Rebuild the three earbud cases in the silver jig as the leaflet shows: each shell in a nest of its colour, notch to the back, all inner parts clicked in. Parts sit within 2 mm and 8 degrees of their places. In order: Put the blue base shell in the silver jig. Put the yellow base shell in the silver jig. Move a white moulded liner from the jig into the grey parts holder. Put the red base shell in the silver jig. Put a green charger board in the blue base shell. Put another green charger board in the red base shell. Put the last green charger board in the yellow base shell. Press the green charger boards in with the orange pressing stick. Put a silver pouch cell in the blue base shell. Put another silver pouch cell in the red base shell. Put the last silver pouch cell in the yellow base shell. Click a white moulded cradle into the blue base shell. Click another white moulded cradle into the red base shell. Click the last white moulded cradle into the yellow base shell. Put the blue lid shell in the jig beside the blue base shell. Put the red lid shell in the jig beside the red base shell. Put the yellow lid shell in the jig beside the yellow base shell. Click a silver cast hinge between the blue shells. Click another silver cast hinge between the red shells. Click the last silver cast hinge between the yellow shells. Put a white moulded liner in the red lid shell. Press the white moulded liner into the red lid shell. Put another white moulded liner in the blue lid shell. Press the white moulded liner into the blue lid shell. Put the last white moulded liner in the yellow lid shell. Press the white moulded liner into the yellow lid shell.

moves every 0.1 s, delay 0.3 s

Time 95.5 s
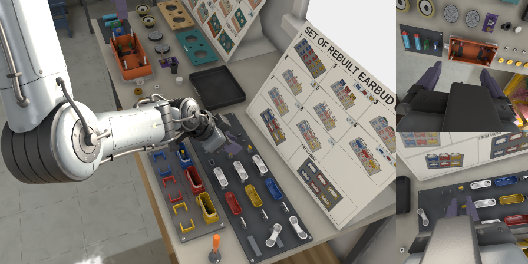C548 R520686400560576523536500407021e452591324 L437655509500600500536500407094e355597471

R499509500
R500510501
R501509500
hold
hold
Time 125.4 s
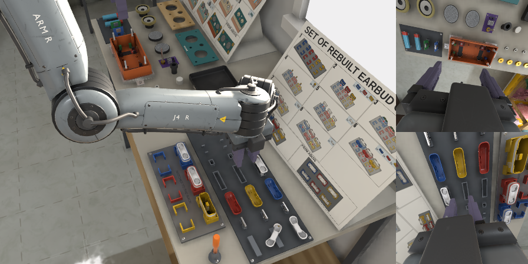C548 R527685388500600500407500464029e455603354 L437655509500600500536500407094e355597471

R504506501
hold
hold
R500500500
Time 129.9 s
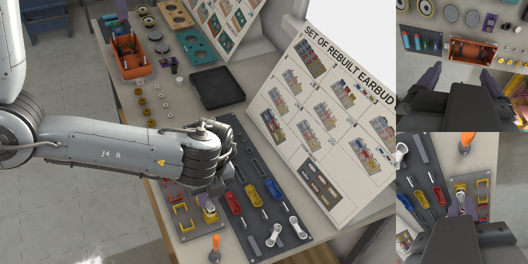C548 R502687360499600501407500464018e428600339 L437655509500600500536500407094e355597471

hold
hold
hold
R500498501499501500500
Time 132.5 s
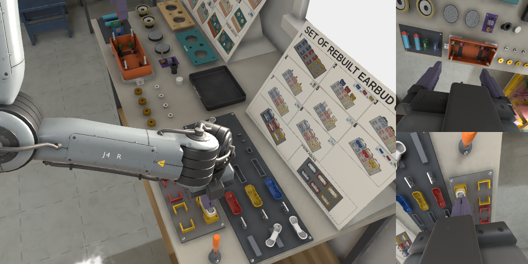C548 R502689360500600500407500464003e428599337 L437655509500600500536500407094e355597471

R501496500500500500529
R511492504
R523490507
R535493512
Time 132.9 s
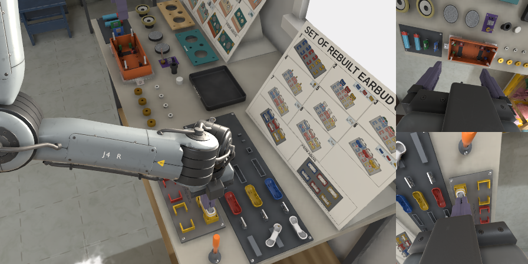C548 R502688360500600500407500464003e428599337 L437655509500600500536500407094e355597471

R543496514e542505514
R547498516
R547499515
R543501515
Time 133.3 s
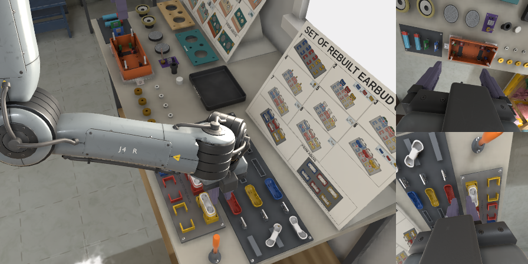C548 R511685363500600500407500464029e436602342 L437655509500600500536500407094e355597471

R539503513
R531505510
R521507507
R512511504
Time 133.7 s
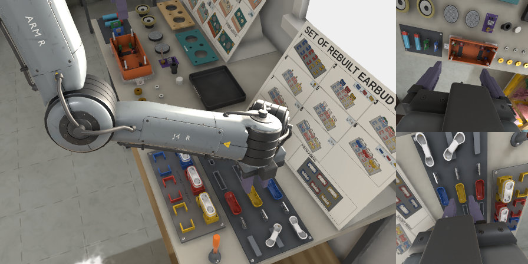C548 R531685370500600500407500464032e455602349 L437655509500600500536500407094e355597471

R506513501
R502509500
hold
hold
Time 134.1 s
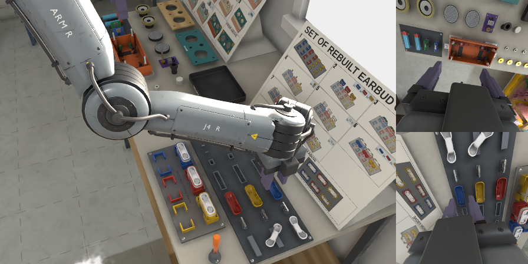C548 R542689373500600500407500464032e467599352 L437655509500600500536500407094e355597471

hold
hold
hold
R500505500
R500510500
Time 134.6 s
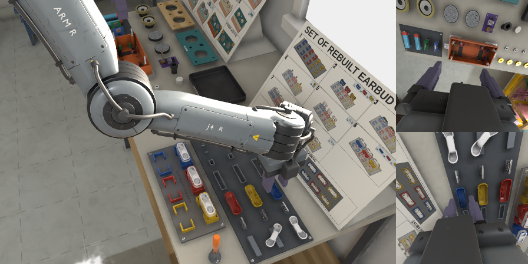C548 R542691373500600500407500464032e468599352 L437655509500600500536500407094e355597471

R500510501
R500508500
R500505500
hold
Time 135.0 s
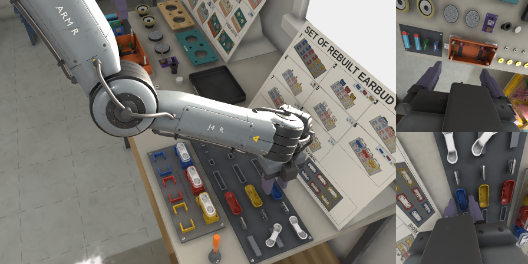C548 R542693373500600500407500464032e468598352 L437655509500600500536500407094e355597471

hold
R500500500500500500483
hold
hold
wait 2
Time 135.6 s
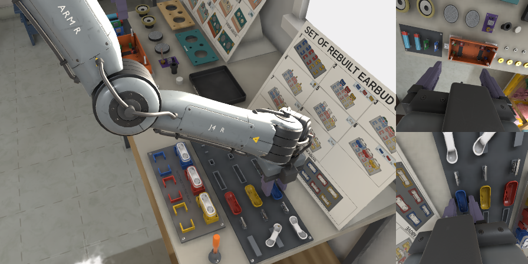C548 R542695373500600500407500464032e469598353 L437655509500600500536500407094e355597471

hold
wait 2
R496488501
R490477503e485504495
R477476507e474508496
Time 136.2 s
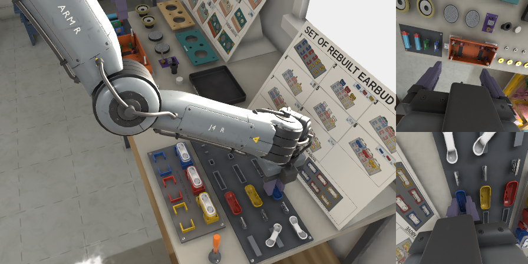C548 R542695373500600500407500464021e469598353 L437655509500600500536500407094e355597471

R464480510e463511500
R454489512e457511501
R451497514e457508499
R451500514e458505497
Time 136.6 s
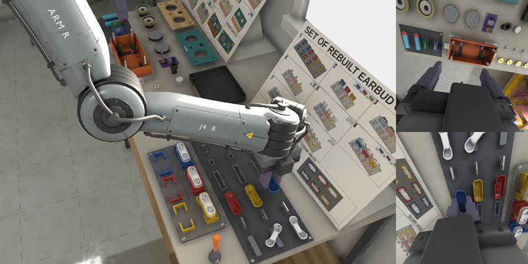C548 R537687375501600500407501464021e462600351 L437655509500600500536500407094e355597470

R452500514e459501494
R452501514e461498492
R451501514e464495488
R451500514e468492483
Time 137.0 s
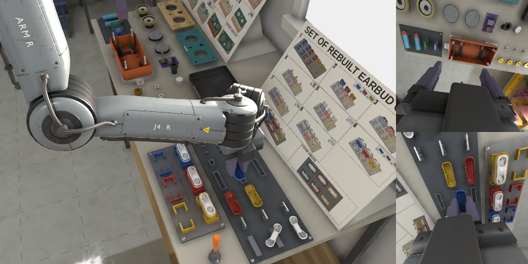C548 R517684380501600500407501464021e443604350 L437655509500600500536500407094e355597471

R453500514
R455502513
R459503512
R468505509
